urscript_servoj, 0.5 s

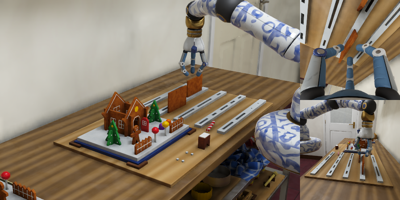R joints 23 63 -54 61 48 76 -46, 472 -436 901, 0 0 -100, 92 -40 0, 36, tips 0 -26 147, 23 13 146, -22 13 146. Torso joints 514. Camera 314 1274 1397, 18 -92 -34, -98 -20 1
servoj([0.3934, 1.1012, -0.9407, 1.0678, 0.8333, 1.3280, -0.7959])
rq_move(191)
set_thumb([0.000, -0.026, 0.147])
set_index([0.023, 0.013, 0.146])
set_middle([-0.022, 0.013, 0.146])
set_torso([0.514])

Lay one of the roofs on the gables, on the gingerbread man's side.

servoj([0.4656, 1.1303, -0.9184, 0.9935, 0.8405, 1.3504, -0.8051])
